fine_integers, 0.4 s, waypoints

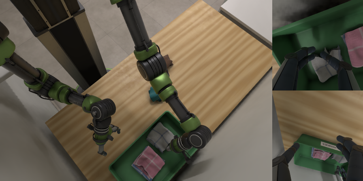R 467 -129 915, 27 -1 -96, -46 87 -14, 100, tips 0 -58 146, 12 58 146, -12 58 146. L 678 124 848, 8 6 -99, -28 -96 -8, 13, tips 0 16 145, 12 -14 147, -12 -14 147. Base. Camera 561 -53 1750, -26 20 -94, 60 80 1
46722,-12869,91460,-7184,27805,-1102,9971,0,-5846,14584,1151,5827,14643,-1152,5842,14630,67766,12370,84763,-30357,4327,-1149,1281,0,1577,14505,1151,-1422,14660,-1151,-1404,14652,0,0,0

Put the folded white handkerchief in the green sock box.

46736,-12884,91447,-7182,27803,-1082,9991,0,-5871,14580,1151,5792,14648,-1152,5887,14668,68148,10820,83577,-30522,4336,-1143,907,0,1508,14562,1151,-1375,14722,-1152,-1357,14714,4,-19,-5
